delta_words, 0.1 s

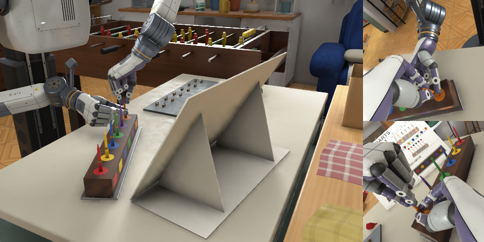R -173 375 944, 94 27 18, 19 0 -98, 0, tips 15 37 124, 16 54 126, 7 45 63, -10 43 56, -22 42 51. L -169 338 945, 1 100 0, 98 -1 18, 0, tips 16 -39 125, 16 -54 126, 7 -45 63, -10 -42 56, -22 -41 51. Base. Camera 448, 0 40 92, 100 0 0

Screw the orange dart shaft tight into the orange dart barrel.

R right 0 open 1t501512496i502489496m500500500r500499500l500500500 L away 1 cw 29t500487495i502512496m500500500r500501500l500500500 B500500500
